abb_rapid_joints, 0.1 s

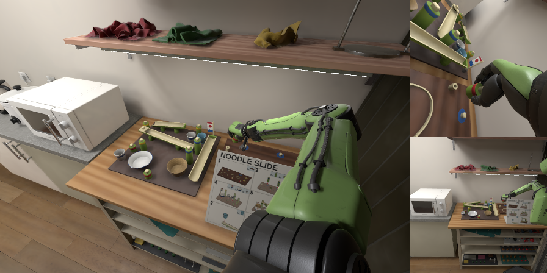R joints -40 91 76 -11 79, 435 -690 135, 14 -45 -88, 97 -10 21, 28, tips 15 25 124, 24 67 125, 6 68 125, -10 42 56. Torso joints 765. Base. Head -49 39. Camera 106 -65 701, 51 -58 -63, -75 -66 0
MoveAbsJ [-39.9,90.8,76.5,-11.4,78.8], vmax, fine, tool0;
g_MoveTo 28.0;
Set_thumb [14.9,24.5,124.3];
Set_index [24.0,67.5,125.4];
Set_middle [6.2,67.6,125.4];
Set_ring [-9.9,42.4,55.6];
Set_torso [765.2];
Set_base [0.0,0.0,0.0];
Set_head [-49.0,39.2];

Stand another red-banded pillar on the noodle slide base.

MoveAbsJ [-43.6,92.4,72.1,0.0,76.4], vmax, fine, tool0;
g_MoveTo 13.4;
Set_thumb [16.8,45.0,118.3];
Set_index [22.5,58.1,122.3];
Set_middle [5.5,57.1,121.4];
Set_ring [-9.8,42.5,55.5];
